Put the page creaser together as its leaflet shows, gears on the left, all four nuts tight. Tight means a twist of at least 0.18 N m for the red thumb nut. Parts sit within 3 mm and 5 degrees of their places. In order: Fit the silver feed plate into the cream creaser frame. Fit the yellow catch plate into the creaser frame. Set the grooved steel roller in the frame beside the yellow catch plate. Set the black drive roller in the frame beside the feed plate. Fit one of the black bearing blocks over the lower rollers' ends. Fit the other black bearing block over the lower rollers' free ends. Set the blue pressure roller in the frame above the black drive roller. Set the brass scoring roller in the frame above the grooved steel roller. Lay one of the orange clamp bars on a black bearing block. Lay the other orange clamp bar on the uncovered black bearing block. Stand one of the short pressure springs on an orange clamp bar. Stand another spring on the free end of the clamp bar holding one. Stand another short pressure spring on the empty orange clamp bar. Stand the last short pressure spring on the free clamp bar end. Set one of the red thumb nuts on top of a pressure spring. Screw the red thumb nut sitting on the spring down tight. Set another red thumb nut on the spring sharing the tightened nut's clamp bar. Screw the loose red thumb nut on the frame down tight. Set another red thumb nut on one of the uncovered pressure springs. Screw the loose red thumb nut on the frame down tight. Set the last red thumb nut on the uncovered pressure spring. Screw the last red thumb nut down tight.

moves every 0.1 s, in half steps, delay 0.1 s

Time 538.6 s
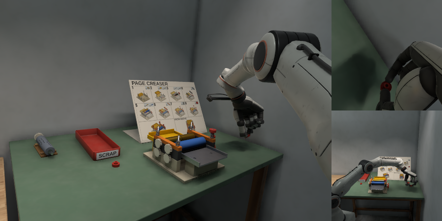C512 R602572475525594477567500574008t524545655i525585657m509564589r486561580l468559573e560492359

R514504473475494470500
R514506473475494470500
R515508471477494472500
R515512471478492470500
R515512471476492469500
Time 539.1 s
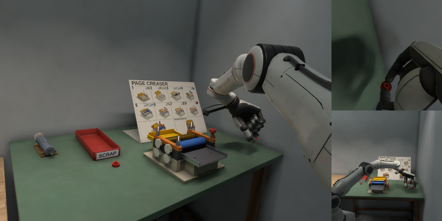C512 R609573466552575459562500579008t524545655i525585657m509564589r486561580l468559573e556499362

R514516473476494469500
R514520475478494470500
R512526479483494476500
R507534485491498485500
R503530492496500492500t501505498
